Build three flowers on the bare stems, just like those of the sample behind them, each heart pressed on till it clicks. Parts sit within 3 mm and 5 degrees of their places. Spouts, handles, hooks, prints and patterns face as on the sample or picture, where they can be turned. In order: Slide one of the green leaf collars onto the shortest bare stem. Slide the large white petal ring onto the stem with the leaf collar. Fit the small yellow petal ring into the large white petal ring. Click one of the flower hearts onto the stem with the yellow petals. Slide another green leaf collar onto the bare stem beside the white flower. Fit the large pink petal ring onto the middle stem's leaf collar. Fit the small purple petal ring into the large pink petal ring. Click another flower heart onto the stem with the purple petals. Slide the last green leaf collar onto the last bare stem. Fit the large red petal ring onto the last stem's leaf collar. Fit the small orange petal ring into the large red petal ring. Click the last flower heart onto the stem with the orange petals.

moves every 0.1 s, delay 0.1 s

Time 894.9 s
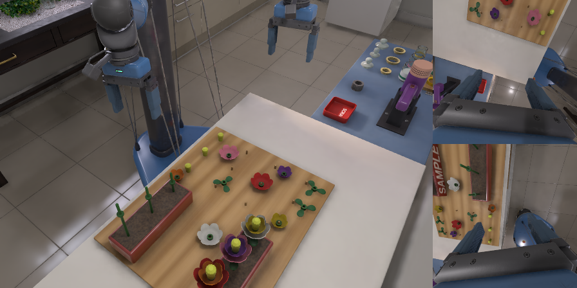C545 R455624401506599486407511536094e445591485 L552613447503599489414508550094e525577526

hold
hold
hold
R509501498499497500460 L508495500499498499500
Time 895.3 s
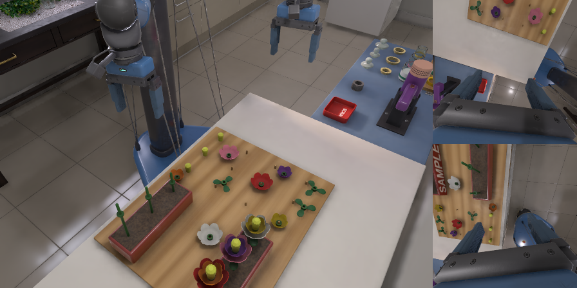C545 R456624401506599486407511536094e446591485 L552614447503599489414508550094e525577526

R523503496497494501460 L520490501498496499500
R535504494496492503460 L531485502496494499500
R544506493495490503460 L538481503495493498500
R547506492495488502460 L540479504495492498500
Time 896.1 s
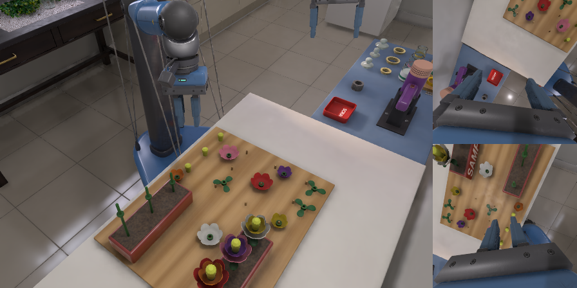C545 R491629395506596474400507504026e450591478 L582598451512597479406518529094e537573526

R547506492494488500500 L535481512496493497500
R547506492494487500500 L528485510497495497500
R547506492494487500500 L519489507498496498500
R546506492494488500500 L509495503
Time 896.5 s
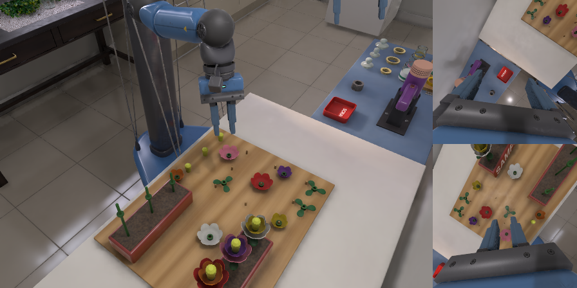C545 R512632391510594467401505485026e456589472 L595591455517595475405522520094e542571527

R545506492494488499500
R545506491493488499500 L499500500
R545506492494488499500
R546506493494488498500
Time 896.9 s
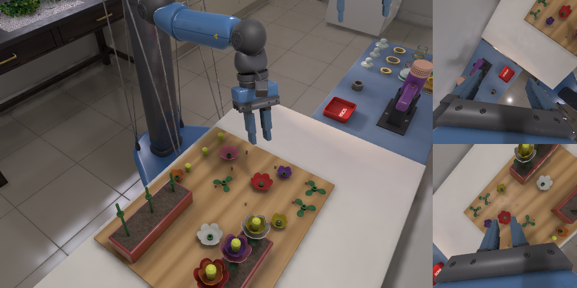C545 R532635387517590461406503466026e465587466 L595591455518595475405523519094e543571527

R546506492494487498500
R546506492494487498500
R545506492494488498500
R544506492494488497500
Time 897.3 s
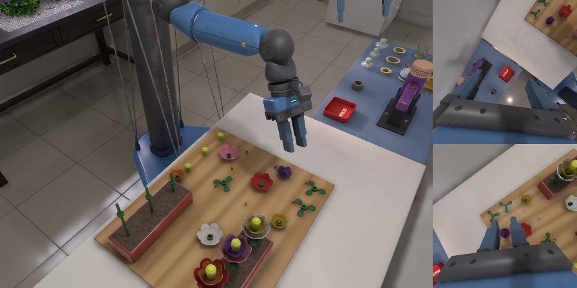C545 R553638384527586457414501449026e476582460 L596591456517595475405523519094e543571527

R542505492495488497500
R533504494496491498500
R522503496497494498500
R510501498
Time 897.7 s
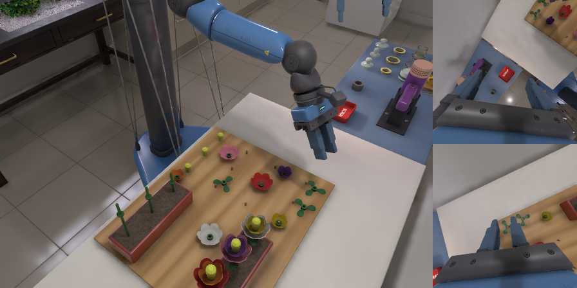C545 R568640381536582456422500437026e485576455 L596591455517595475405522519094e543571527

hold
hold
hold
hold
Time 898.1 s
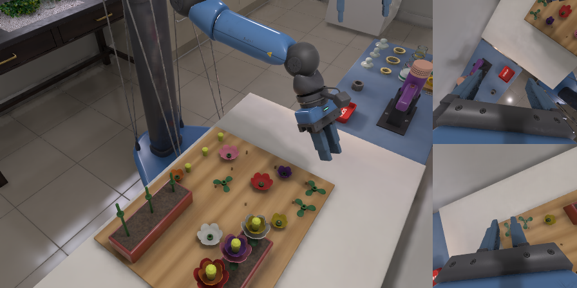C545 R569640381537582456423500437026e485576455 L595591456517595475405523519094e543571527

hold
R500500500
L501499501
hold
hold
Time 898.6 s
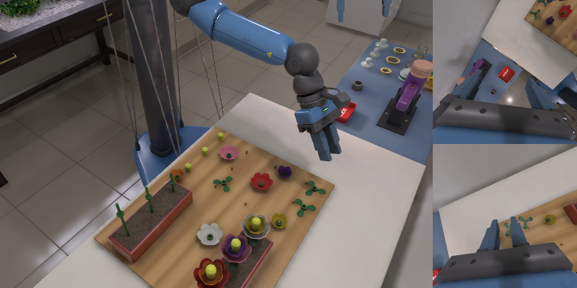C545 R569640381537582456423500437026e485576455 L596591456517595475405522519094e543571527

hold
R500502500 L499502500
R500507500e500507500 L499507500e499508500
R500514500e500516500 L500515500e500516500
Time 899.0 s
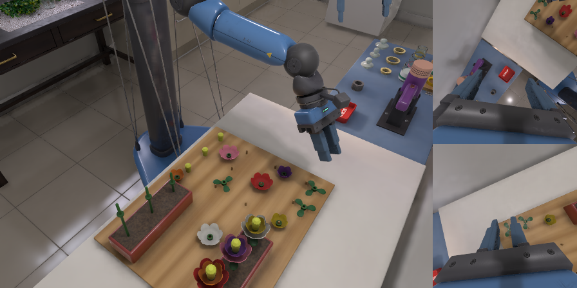C545 R569642381537582456423500437026e485577454 L595592456517595475405523519094e543572527

R500521500e500521500 L500521500e500521501
R500526500e501520499 L500526500e499523502
R500525500e501519499 L500525500e499522502
R500520500e500519500 L500520500e500520501
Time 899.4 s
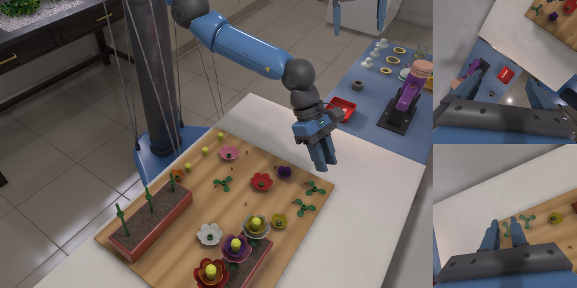C545 R569653381536582456423500437026e486586454 L596603456517595475405522519094e542582528

R500517500e500520500 L500517500e500519500
R499518501e500520500 L500518500e500520500
R500518501e500520500 L500518500e500520500
R500519500e500520500 L500519500e500520500
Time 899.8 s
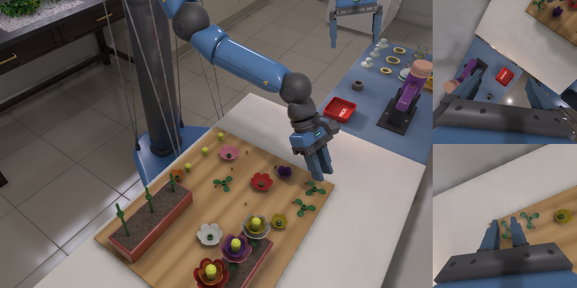C545 R569661381537582456423500437026e485595454 L596611456517595475405523519094e542591528

R500517500e500520500 L500517500e500520500
R500512500e499519501 L500511500e501517499
R500504500
L499500501
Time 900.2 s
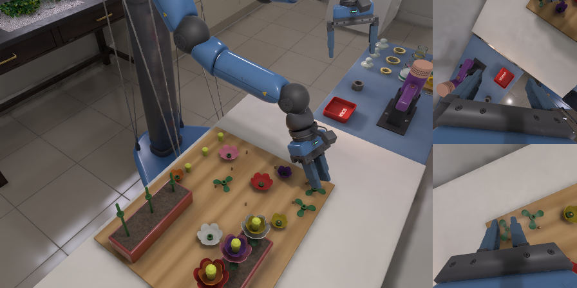C545 R569666381536582456423500437026e485602455 L596617455517595475405522519094e543597527

hold
hold
hold
R499505500
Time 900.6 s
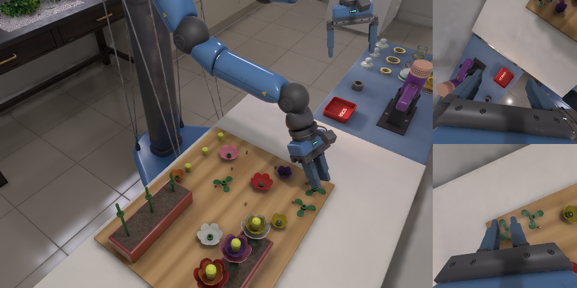C545 R569666381537582456423500437026e485602455 L595616456517595475405523519094e543597527

R498509500
R498510500
R499509501
R499508501
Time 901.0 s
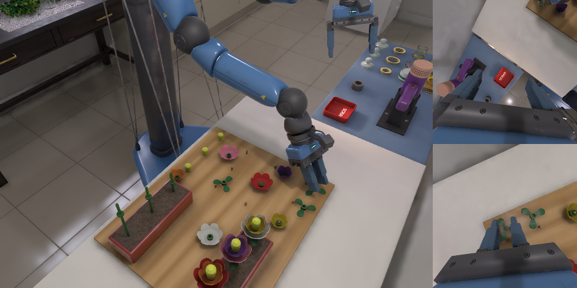C545 R568670381537582456423500437026e485602454 L596617456517595475405522519094e543597527

R500506500
R500503500
R500501500
R499501500500500500484
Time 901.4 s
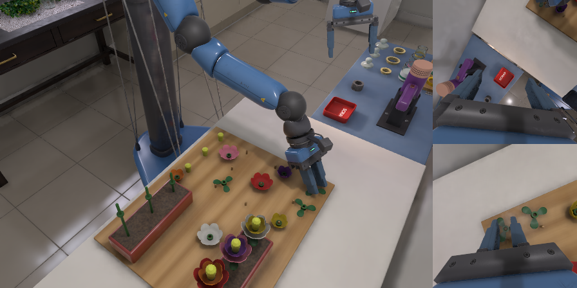C545 R568672381537582456423500437026e486601454 L596617456517595475405522519094e543597527

R500500500
hold
R500499501
hold
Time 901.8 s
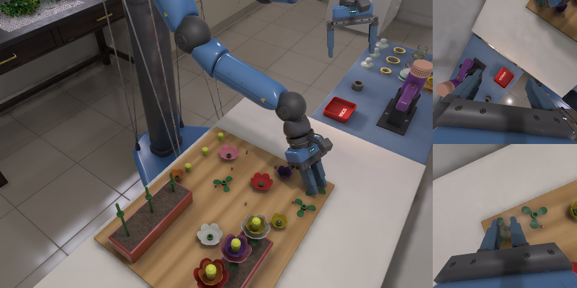C545 R568672381537582456423500437013e486601454 L596617456517595475405522519094e543597527

hold
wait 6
R500492500
R499484500500501500500
R494478499500504500500
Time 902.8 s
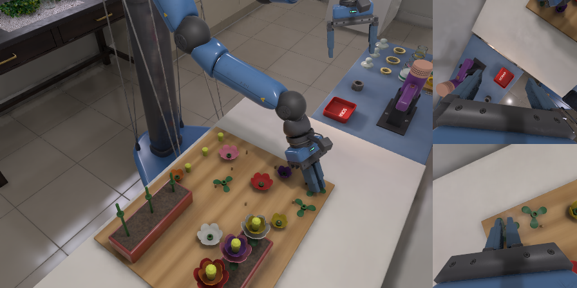C545 R568670381537582456422500437013e485602455 L596617456517595475405522519094e543597527

R487474499500507500500
R474473497500512500500
R463474495500516500500
R458479495500517501500
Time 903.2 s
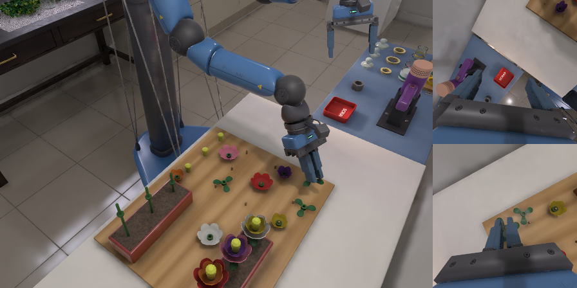C545 R560658380530582451414500449013e478607459 L596617456517595475405522519094e543597527

R459483495500517501500
R460486495500518500500
R461488495500518500500
R462489495500518500500
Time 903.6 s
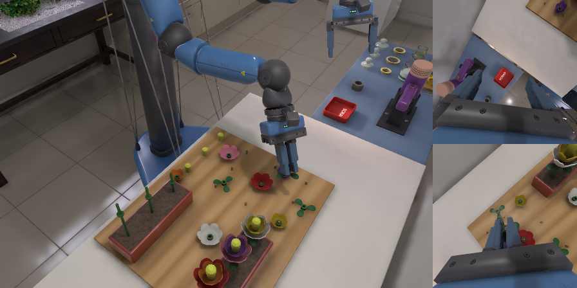C545 R542651378516582445404501473013e471610463 L596617456517595475405522519094e543597527

R463489496500518501500
R464490496500518501500
R464491496500518500500
R463492497500518500500
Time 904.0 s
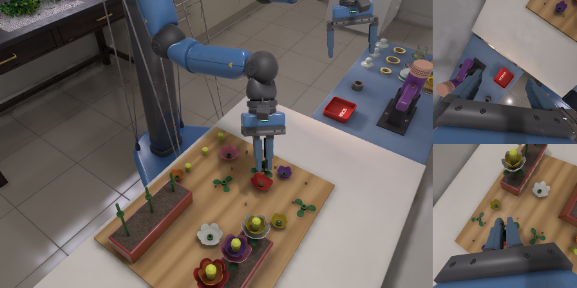C545 R525646376500582443400500500013e467612464 L596617456517595475405522519094e543597527

R463492497500517501500
R463492496500517501500
R463492497500518500500
R461492497500518500500
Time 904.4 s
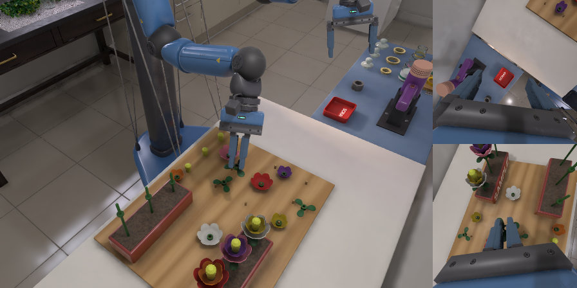C545 R509643375485582445404500526013e464613465 L596617456517595475405522519094e543597527

R460492497500517501500
R459493496500517501500
R457494496500517500500
R454495497500517500500
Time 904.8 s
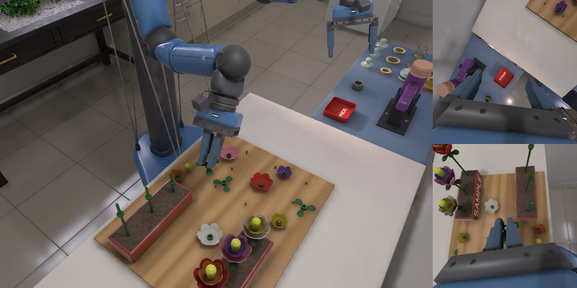C545 R491640373471582451414500551013e461613464 L596617456517595475405522519094e543597527

R455497497500516501500
R465501498500512501500
R478505499500507500500
R490504499
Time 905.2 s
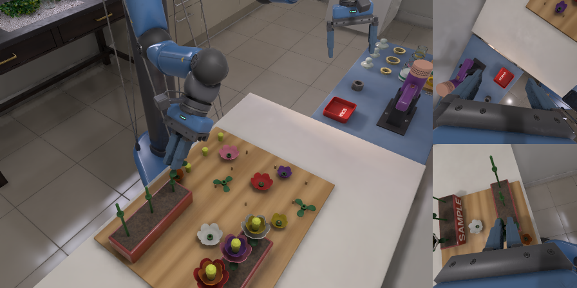C545 R473639372461582458426500568013e458614464 L595617456517595475405522519094e543597527

hold
R500499500
hold
hold
hold
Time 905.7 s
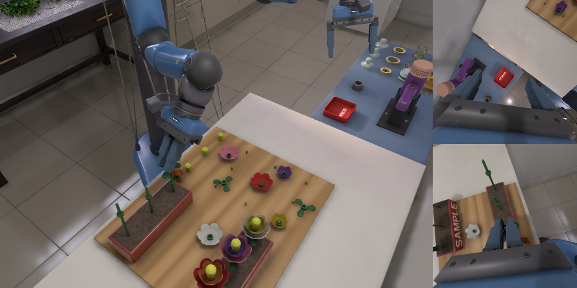C545 R472640372461582458427500569013e457614464 L596617456517595475405522519094e543597527

hold
R503502499500501500500
R505505498
R503507498
R501508500
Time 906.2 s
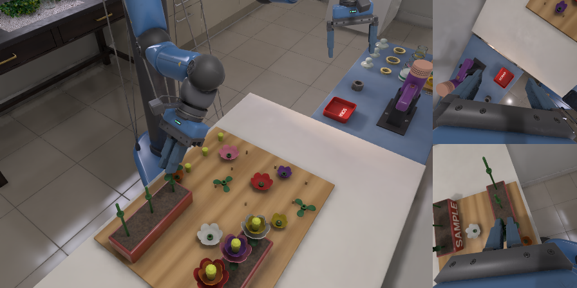C545 R473642371461582459428500569013e458613463 L596617456517595475405522519094e543597527

R500511500
R500513500
R499513501
R500513501
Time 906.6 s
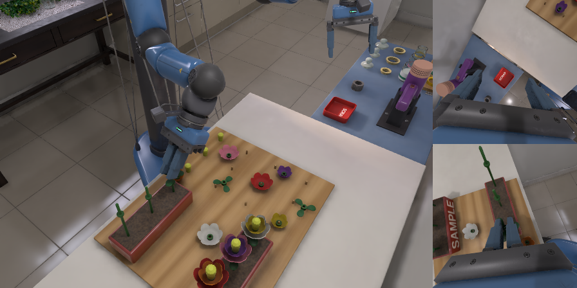C545 R473647372461582459428500569013e458614464 L596617456517595475405523519094e543597527

R500510500
R500506500
hold
hold
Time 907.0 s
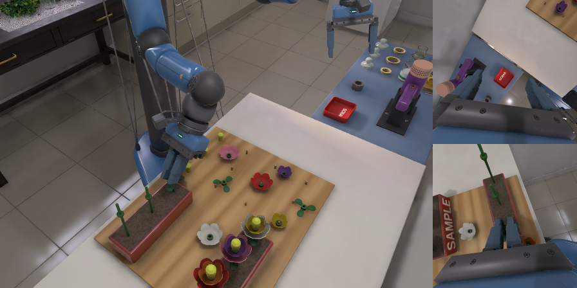C545 R473650371461582459428500569013e457614464 L596617456517595475405522519094e543597527

hold
R500500500500500501510
hold
hold
hold
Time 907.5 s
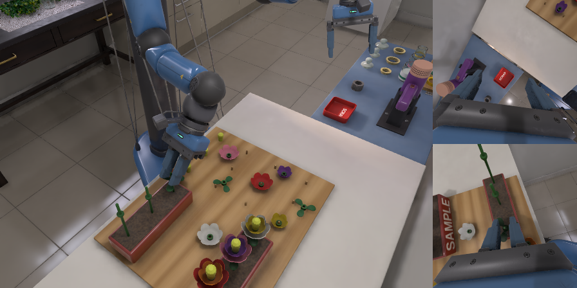C545 R473651371460582459428499569023e457614464 L596617456517595475405522519094e543597527

R499494501
R499484501
R501476499500499499540
R504470496500495500540
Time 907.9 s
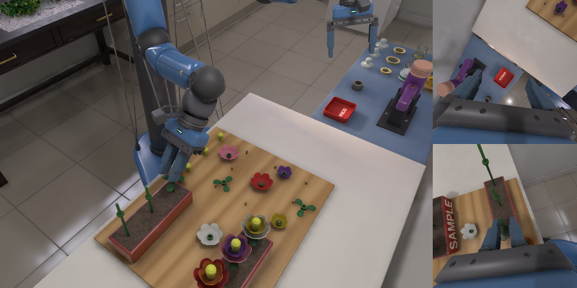C545 R473644371461582458427500569037e458613464 L596617456517595475405522519094e543597527

R510477489500490500533
R518493479500486500500
R521506475500483500500
R521513476500482500500
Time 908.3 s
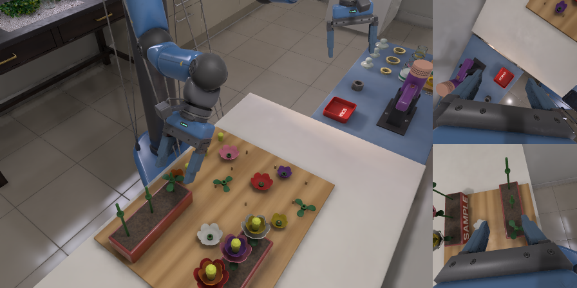C545 R480640364470582451415500553070e460612459 L596617456517595475405523519094e543597527

R519517479500482500500
R518518481499482500500
R517520482499482499500
R517521483500482499500
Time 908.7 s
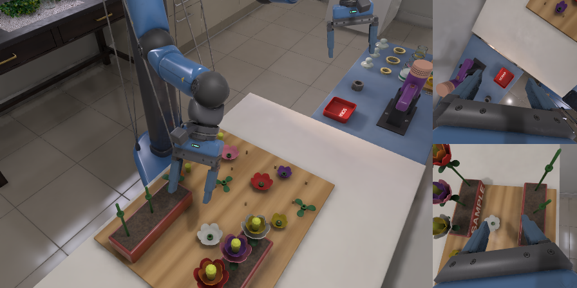C545 R488648354484582445404500528070e461611457 L596617456517595475405522519094e543597527

R517523482500482500500
R517526481499482500500
R515526485500484499500
R511523490500488499500
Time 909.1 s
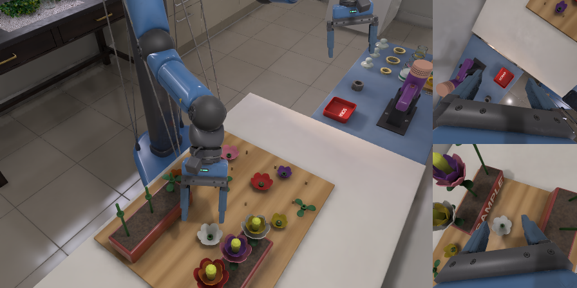C545 R496659347499582443400500502070e461609452 L596617456517595475405522519094e543597527

R505516495499493500500
R501507499500497500500
hold
hold
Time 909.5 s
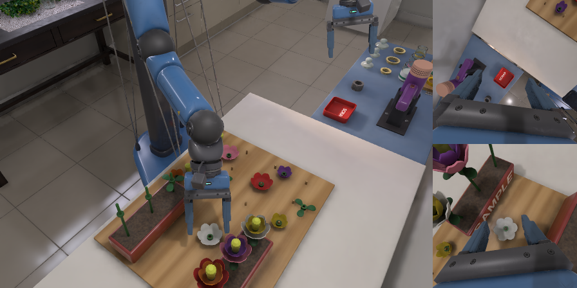C545 R497663345503582443400500495070e462609451 L596617456517595475405522519094e543597527

hold
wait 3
R502504500
R503508500
R502510500
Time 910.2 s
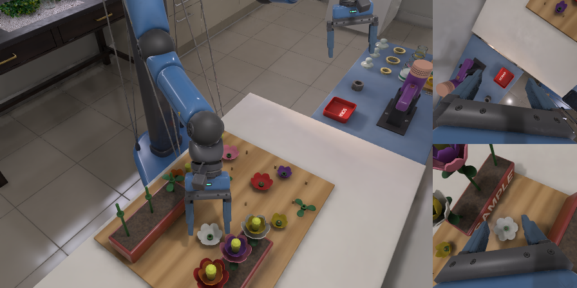C545 R498665345503582443400500495070e462608451 L596617456517595475405523519094e543597527

R501511500
R500510500
R499508500
hold
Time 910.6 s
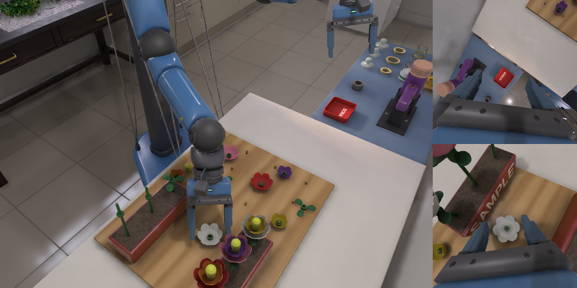C545 R498670345503582443400500495070e462608450 L596617456517595475405522519094e543597527

R500501501
R500500501500501500486
hold
hold
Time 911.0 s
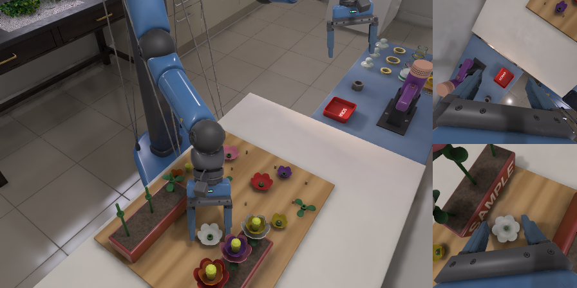C545 R498670345502582443400500496070e462608450 L596617456517595475405522519094e543597527

hold
hold
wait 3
R500492500
R500485500
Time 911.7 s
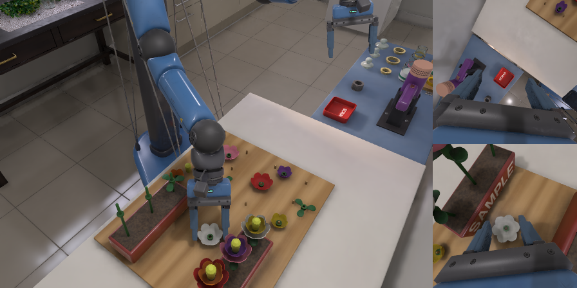C545 R498670345502582443400500496058e462608450 L596617456517595475405522519094e543597527

R499478501
R498473502500501499500
R494465506500503500500
R489459512500504500500
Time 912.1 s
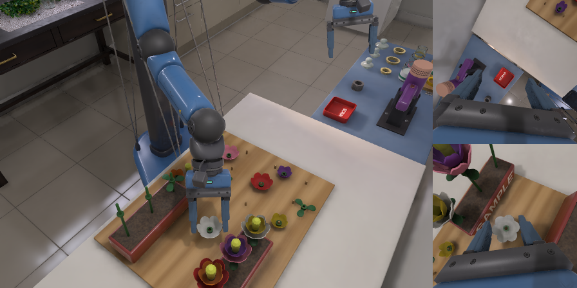C545 R497659346502582443400501497058e461609452 L596617456517595475405522519094e543597527

R483460518500505500500
R478465523500505500500
R474471529500505500500
R471477532500505500500
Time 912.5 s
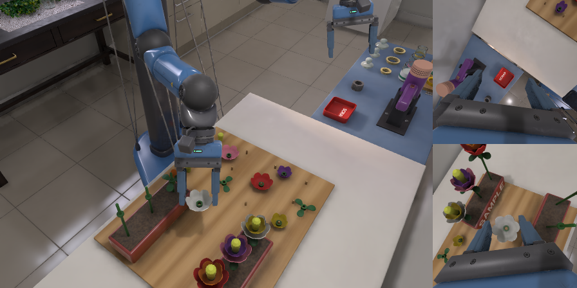C545 R489642355498582443400501504058e457613461 L596617456517595475405522519094e543597527

R470485532500505500500
R471492531501504500500
R478501523501503501500
R487507513500502501500
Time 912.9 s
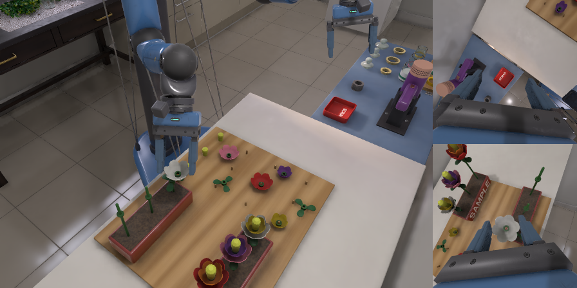C545 R477636369495582443401501510058e451616472 L595617456517595475405522519094e543597527

R494507506
hold
hold
hold
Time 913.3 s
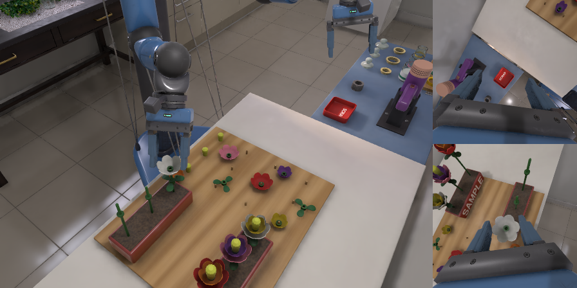C545 R475639371494582443401500512058e450616474 L596617456517595475405522519094e543597527

hold
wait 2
R500501500
R500503500
R500505500
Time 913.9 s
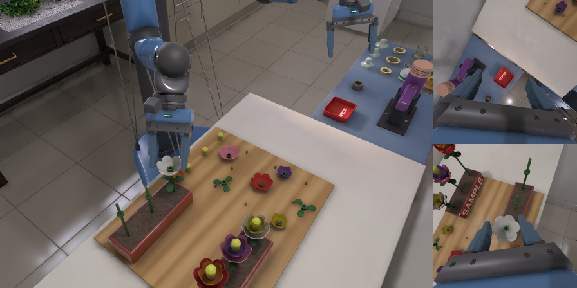C545 R475639371494582443401500512058e450616475 L596617456517595475405522519094e543597527

R500507500
R500509500
R500511500
R500510500
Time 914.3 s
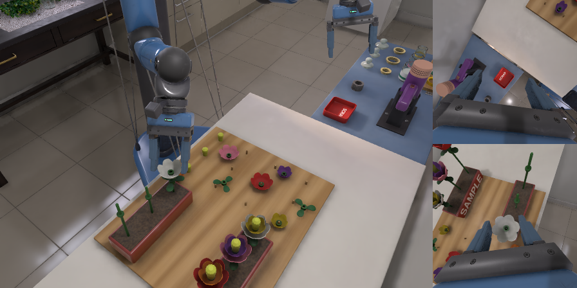C545 R475643371494582443401500512058e449616476 L596617456517595475405522519094e543597527

R500508500
R500506501
R500504500
hold
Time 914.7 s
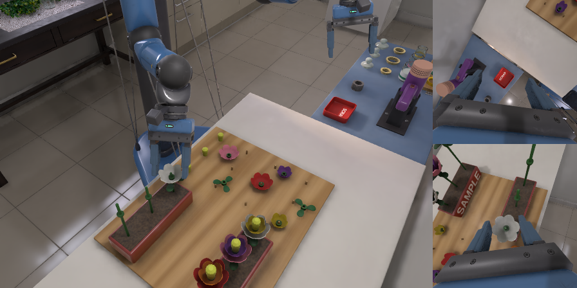C545 R475646371494582443401500512058e449616476 L596617456517595475405522519094e543597527

hold
hold
R500500501500501500509
hold
hold
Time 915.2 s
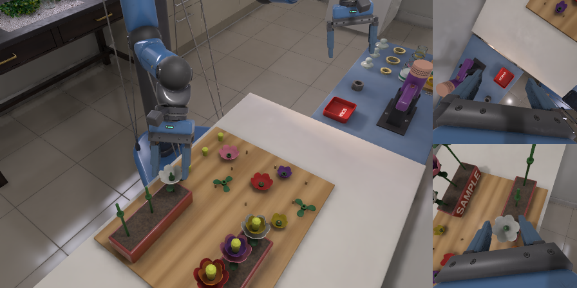C545 R475646371493582443401500513058e449616476 L596617456517595475405522519094e543597527

hold
hold
hold
R500494500500499500500
R500484500
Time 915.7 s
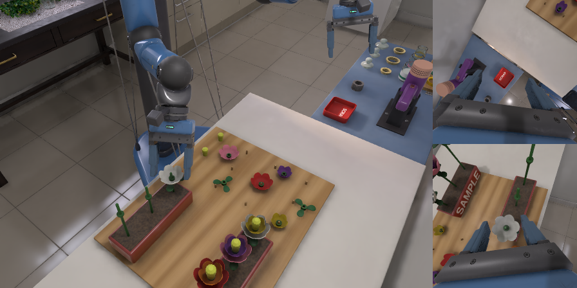C545 R475646371493582443401500512067e449616476 L596617456517595475405522519094e543597527

R510478497500498500483
R527481493500495500500
R540490490500492500500
R548502489500489500500
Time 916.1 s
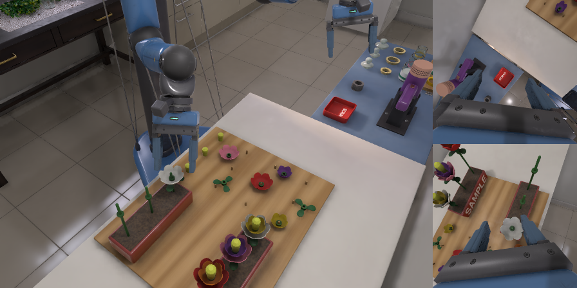C545 R483638369496582443400500507067e453615470 L595617456518595475405523519094e543597527

R551511488500488500500
R550515488500488499500
R549517489500487499500
R548519490500486500500
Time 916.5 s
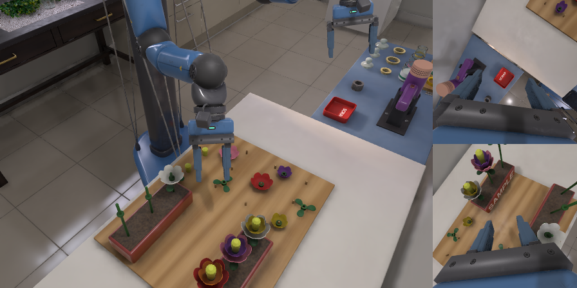C545 R505644363506582443401500489050e460613462 L596617456517595475405523519094e543597527

R548521490500487500500
R547522489500488499500
R546523489500488499500
R544525490499489499500
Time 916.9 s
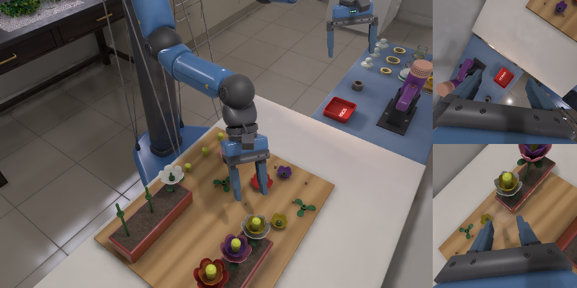C545 R526653358517582446405500470050e470608453 L596617456517595475405523519094e543597527

R535524493499492499500
R522521496500495500500
R511514498500497500500
hold
